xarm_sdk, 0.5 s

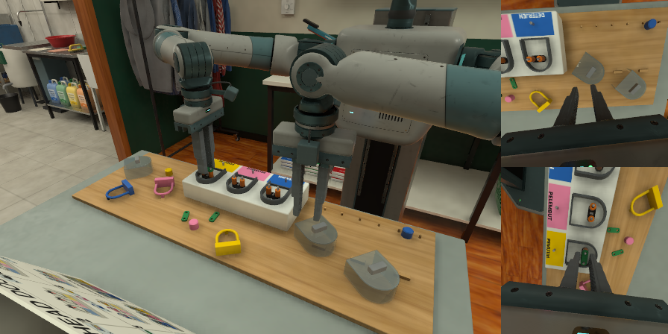R 515 -299 953, 0 0 -100, 99 13 0, 20. L 552 5 969, 0 0 -100, -22 98 0, 28. Camera 971 186 1327, -69 -52 -50, -59 81 -3
right.set_servo_cartesian([515.0, -298.6, 953.1, -180.0, -0.1, 97.4])
right.set_gripper_position(135)
left.set_servo_cartesian([552.4, 4.7, 969.5, 179.8, -0.1, -167.5])
left.set_gripper_position(184)

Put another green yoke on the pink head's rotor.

right.set_servo_cartesian([530.0, -295.7, 981.4, -179.9, -0.2, 87.8])
left.set_servo_cartesian([552.1, 4.9, 969.6, 179.9, -0.1, -167.6])
